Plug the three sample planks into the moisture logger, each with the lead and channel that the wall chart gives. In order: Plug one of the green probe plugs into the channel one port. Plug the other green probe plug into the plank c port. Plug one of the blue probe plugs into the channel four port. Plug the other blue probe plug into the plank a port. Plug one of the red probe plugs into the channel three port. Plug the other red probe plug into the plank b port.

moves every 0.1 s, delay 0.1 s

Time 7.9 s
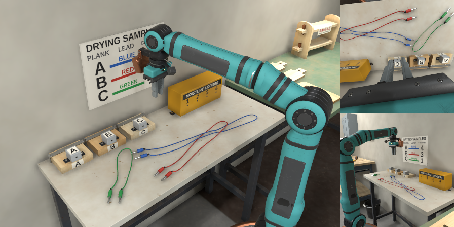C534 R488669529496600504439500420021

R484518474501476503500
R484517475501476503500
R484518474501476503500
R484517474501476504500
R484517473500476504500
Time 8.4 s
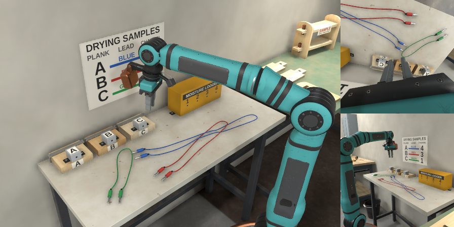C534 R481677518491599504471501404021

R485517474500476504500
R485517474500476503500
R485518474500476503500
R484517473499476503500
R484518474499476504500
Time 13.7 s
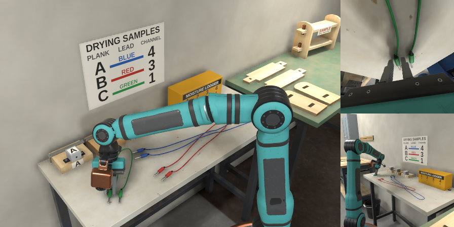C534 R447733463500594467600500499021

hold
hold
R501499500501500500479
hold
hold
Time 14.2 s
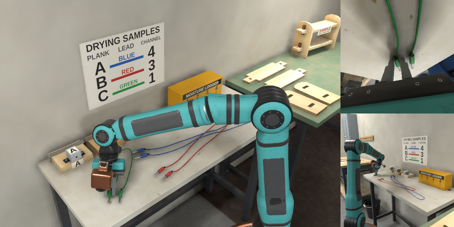C534 R447733463500595468600500499013

hold
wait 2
R501490500500503500500
R501480501500506500500
R505467505500512501500
R510462511500516501500
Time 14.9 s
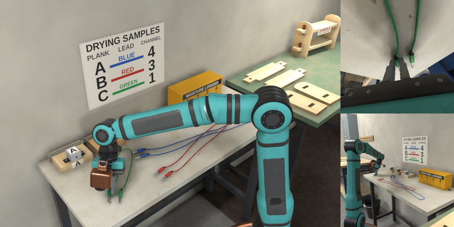C534 R447730463499595468600500495013

R518468522500521501500
R525479531500523500500
R531491539500524500500
R534495542500524500500
R536497544500524500500
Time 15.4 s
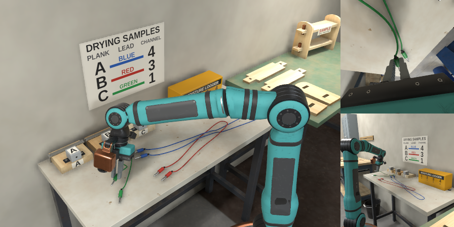C534 R456720475488595469594500465013

R536497544501524500500
R536497544501524500500
R536498544501524500500
R536498544501524500500
R536497544501525500500
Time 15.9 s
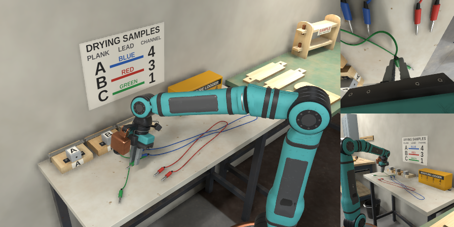C534 R471720493478594475575500434013

R536498544501525499500
R536497545501524499500
R536498545501524499500
R536497545501524500500
R536498545501525500500
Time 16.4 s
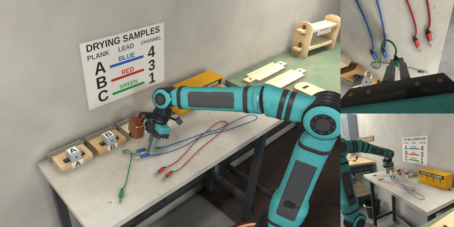C534 R486719512472595484547499412013

R537498545501524500500
R536498545501524500500
R536498545501524499500
R537498545501525499500
R537498545501525499500
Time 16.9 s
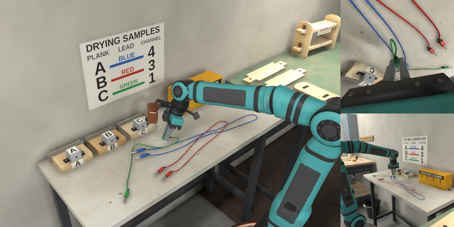C534 R501718531468594495513499401013

R537498545501524500500
R537497545501524499500
R537497545501524499500
R537497546501525499500
R537498546501524499500
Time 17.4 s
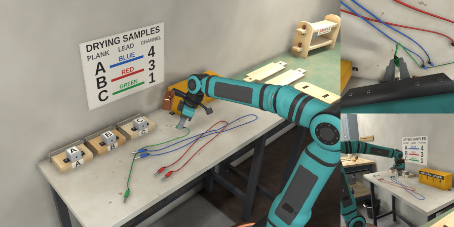C534 R516718550468595507477499403013

R538498546501524499500
R538498545501524499500
R538498545501525499500
R535499545501524499500
R530501545501523499500
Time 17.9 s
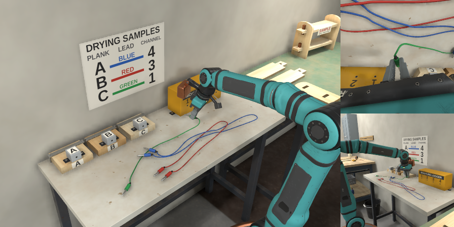C534 R532717570473595517444499417013

R516506544501520499500
R501511541501516499500
R490514533501511499500
R487512524501507500500
R491507512
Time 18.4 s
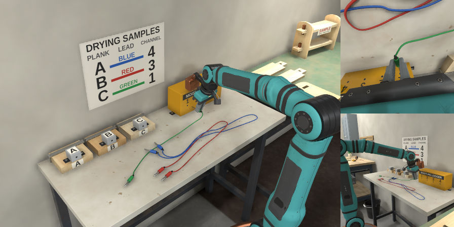C534 R536721587479595524425500434013

R495502505
hold
hold
hold
hold
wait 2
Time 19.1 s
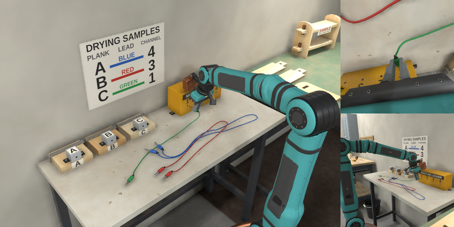C534 R534723589479595525424500435013

R500499499
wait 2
R498500501
R495500503
R493500505
R493499506
R493499507
R493499509
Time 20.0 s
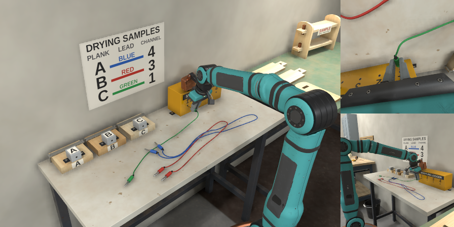C534 R531723591479595525424500435013

R491499510
R490499512
R489499512
R488499514
R490499511
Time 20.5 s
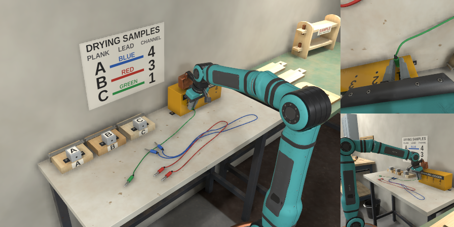C534 R528723595480595524424500435013

hold
hold
hold
hold
R500499500
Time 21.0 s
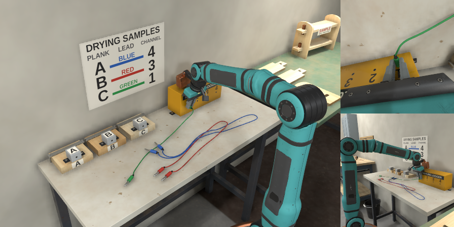C534 R527723597480595524424500435013

R501499498
hold
hold
R501498498500500501510
R500498498500500501508
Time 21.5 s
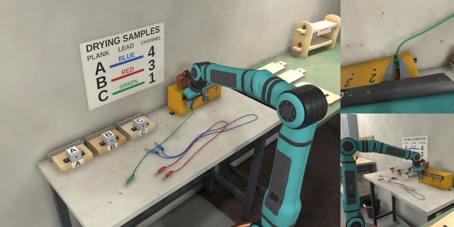C534 R527723597480595525424500435013

hold
hold
R501498499
R503491497500498500500
R504483493500496500500
R502475484500490500500
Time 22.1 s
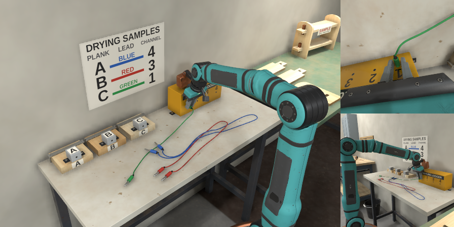C534 R527722597479595524424500435021

R497472473500485500500
R488479462500480500500
R479489455500478500500
R472497451500477500500
R470500450500477500500
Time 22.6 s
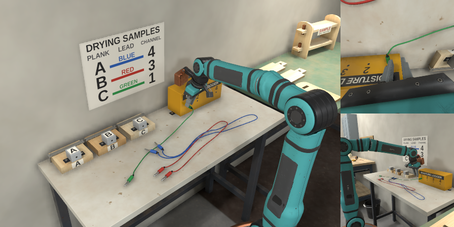C534 R523714583474595519442500418021

R469501449500476500500
R470501448499476500500
R470501449499476500500
R470501449499476501500
R471501449499476501500
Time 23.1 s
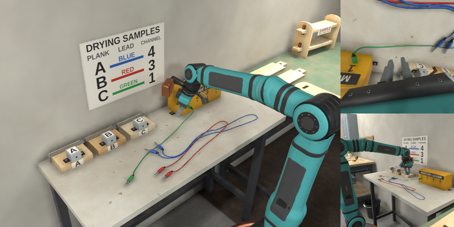C534 R510714562470595509474501404021

R471501449499476501500
R471501449499477500500
R470501449499477500500
R471501448499476500500
R471501448499476501500
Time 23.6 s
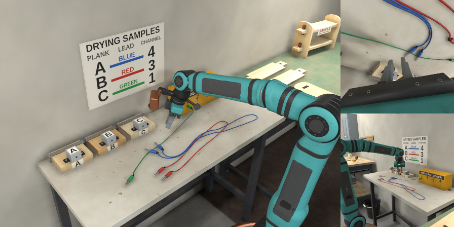C534 R497715541469595498508500400021

R472501449499476501500
R471501449499476501500
R471501449499476500500
R471501449499476500500
R472501449499477500500
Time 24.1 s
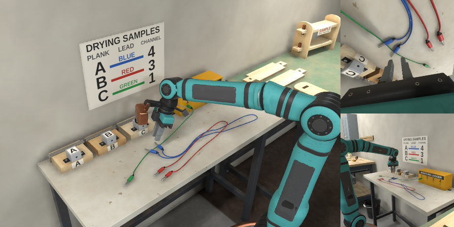C534 R485716520471595487542500409021

R472500449499477501500
R472500449499476501500
R472500449499476501500
R472501450499476500500
R473502451499477500500
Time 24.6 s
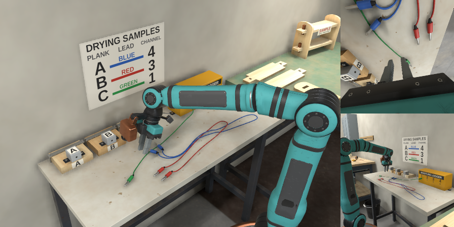C534 R473716499477595478571500429021

R477506456500478500500
R481511463500479500500
R488515475499483500500
R494516487499488500500
R499512495
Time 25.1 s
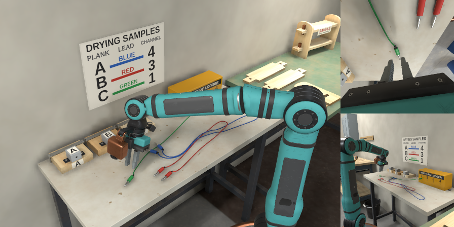C534 R464721483485595472588500453021

hold
R501501499
hold
hold
hold
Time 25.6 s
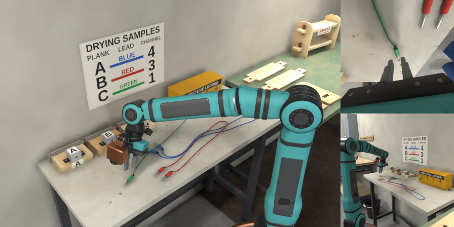C534 R464723482486595471590500456021

hold
R502498500
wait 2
R502498500500499501500
R502498500
hold
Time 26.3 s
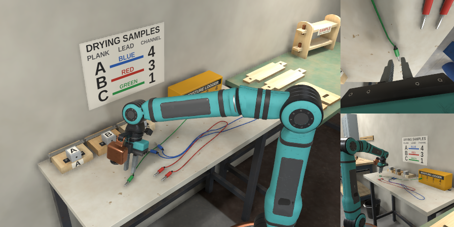C534 R464723482486595471590500457021

R502498500
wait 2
R501506499
R501513499
R501520499
R501521499
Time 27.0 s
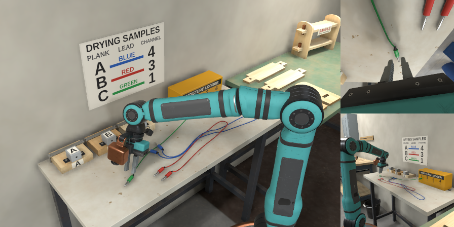C534 R464726482486595471590500457021

R501518499
R501514499
R501509500
R501504500
R501501500
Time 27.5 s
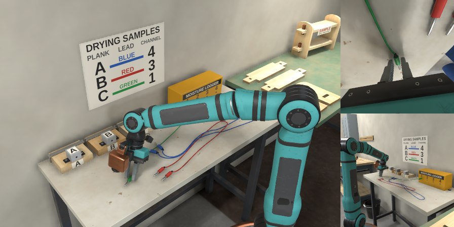C534 R464733482486595471590500457021

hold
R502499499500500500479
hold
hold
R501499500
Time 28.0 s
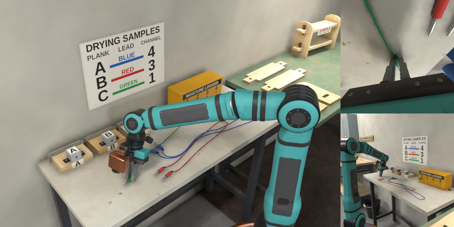C534 R464733482486595471590500457013

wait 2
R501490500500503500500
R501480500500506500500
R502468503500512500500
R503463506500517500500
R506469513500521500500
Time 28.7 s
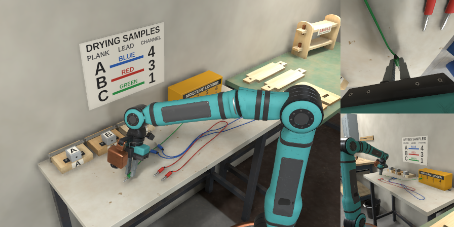C534 R464725483483595472585500447014

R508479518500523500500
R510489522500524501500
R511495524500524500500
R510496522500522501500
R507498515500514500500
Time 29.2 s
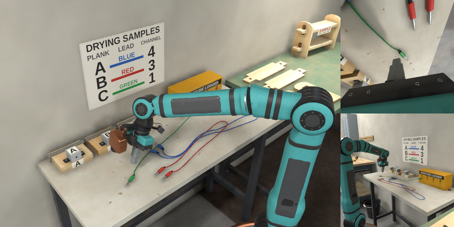C534 R468719492475594479562499421000

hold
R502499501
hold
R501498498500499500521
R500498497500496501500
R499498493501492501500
